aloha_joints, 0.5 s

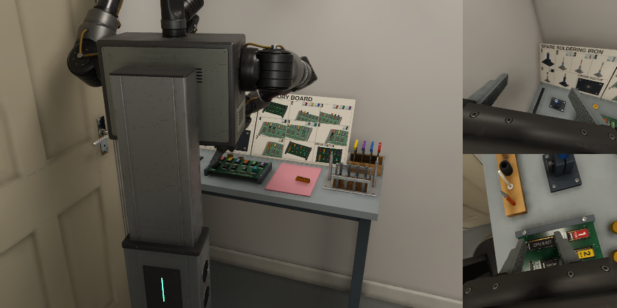R joints 79 13 -121 87 -26 -5 -99, 514 8 59, 9 49 -87, 98 -18 0, 50. L joints 145 -2 -125 121 -73 -4 -166, 553 140 498, 74 31 -60, 5 -91 -41, 110. Torso joints 840. Base. Camera -1029 -364 749, 90 18 -39, 19 -98 -1
[2.535, -0.039, -2.187, 2.105, -1.270, -0.078, -2.906, 1.00, 1.383, 0.221, -2.113, 1.522, -0.460, -0.089, -1.722, 0.46, 0.840, 0.000, 0.000, 0.000]

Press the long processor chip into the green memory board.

[2.535, -0.039, -2.187, 2.105, -1.270, -0.078, -2.906, 1.00, 1.370, 0.217, -2.117, 1.506, -0.449, -0.085, -1.736, 0.37, 0.840, 0.000, 0.000, 0.000]
